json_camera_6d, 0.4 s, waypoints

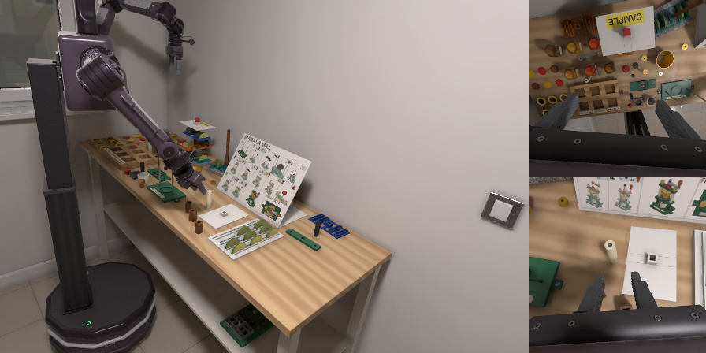R -262 53 1317, 25 54 80, 84 30 -46, 37. L -452 -532 1661, -11 91 40, 49 40 -78, 110. Base. Camera 721, 10 -91 -40
{"right": {"position": [-0.262, 0.053, 1.317], "rotation": [0.485, -0.786, 0.383, 0.840, 0.296, -0.456], "gripper": 0.037}, "left": {"position": [-0.452, -0.532, 1.661], "rotation": [0.866, -0.112, 0.487, 0.488, 0.398, -0.777], "gripper": 0.110}, "base": [0.000, 0.000, 0.000]}

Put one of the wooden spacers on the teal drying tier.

{"right": {"position": [-0.244, 0.106, 1.217], "rotation": [0.492, -0.785, 0.376, 0.833, 0.300, -0.464], "gripper": 0.037}, "left": {"position": [-0.452, -0.533, 1.661], "rotation": [0.866, -0.112, 0.487, 0.488, 0.398, -0.777], "gripper": 0.110}, "base": [0.000, 0.000, 0.000]}
